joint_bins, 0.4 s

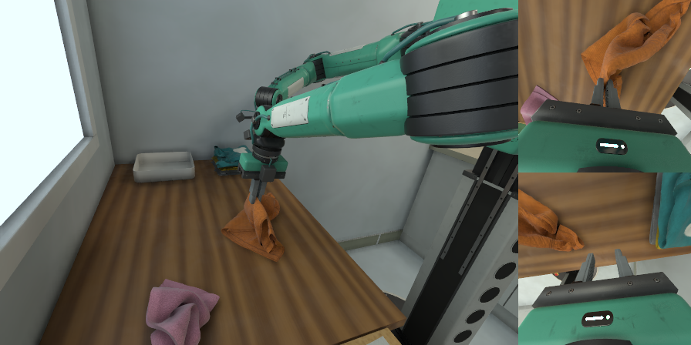R joints 64 65 -86 111 72 -76 38, 498 -361 910, 0 -1 -100, 15 -99 1, 39. L joints 80 5 -106 82 76 -67 0, 573 -94 898, 11 -7 -99, -98 -16 -10, 5. Torso joints 741. Base. Camera 697 457 1227, -21 -89 -41, -98 19 8

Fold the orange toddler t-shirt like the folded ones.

128 128 128 128 128 128 128 90 118 124 121 100 120 143 112 0 127 128 128 128
